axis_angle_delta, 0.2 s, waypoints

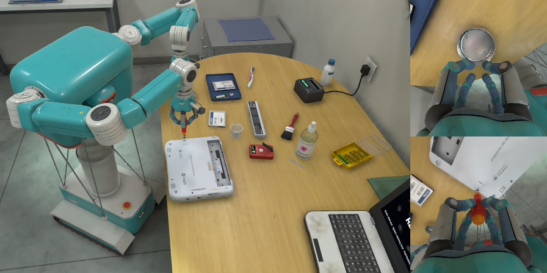R 478 16 880, -2 0 -100, -90 -44 1, 17, tips 0 -16 122, 14 0 122, 0 15 122, -16 0 122. L 313 290 840, 0 0 -100, 57 -82 0, 22, tips 0 18 123, 18 0 123, 0 -18 123, -18 0 123. Base. Camera 921 -764 1674, -30 65 -69, 90 44 3

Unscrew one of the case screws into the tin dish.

right position: 0.0 0.1 0.0; rotation: -0.01 0.01 -1.00 29.8; gripper: 0.2; thumb: 0.1 2.7 -2.0; index: -3.8 0.7 -3.3; middle: 0.3 -4.1 -3.9; ring: 3.6 0.9 -3.0
left position: 0.0 0.0 0.0; gripper: 2.2; thumb: 0.0 -0.1 0.0; index: 0.0 0.0 0.0; middle: 0.0 0.0 0.0; ring: 0.0 0.0 0.0
base: 0.0 0.0 0.0
